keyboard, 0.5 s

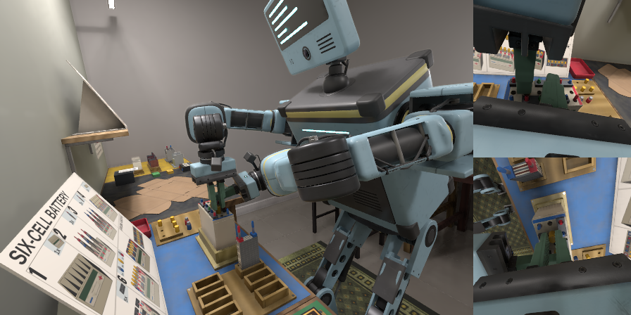R -76 254 578, 0 100 0, -90 0 -44, 12. L -89 249 618, -95 22 -21, -21 0 98, 0. Base. Camera 408, -2 22 98, 100 10 0

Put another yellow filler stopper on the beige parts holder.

R> a32 r52 w19 x12
